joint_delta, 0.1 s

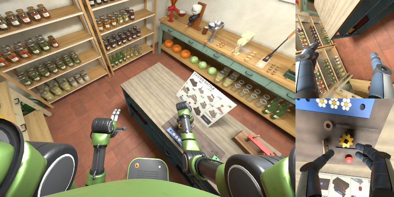R joints -1 4 81 -33 -107 -57, 451 -276 76, 2 -1 -100, 59 81 1, 52, tips 0 -35 145, 12 34 146, -12 34 146. L joints 0 -29 140 0 -107 0, 371 221 270, 69 0 -72, -72 0 -69, 126, tips 0 75 145, 12 -74 147, -12 -74 147. Torso joints 815. Base. Camera 103 4 987, 54 3 -84, 6 -100 0

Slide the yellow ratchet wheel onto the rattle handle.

R491510472496516479501t500500500i500500500m500500500 L500499501500501500500i500500500m500500500 B500500500
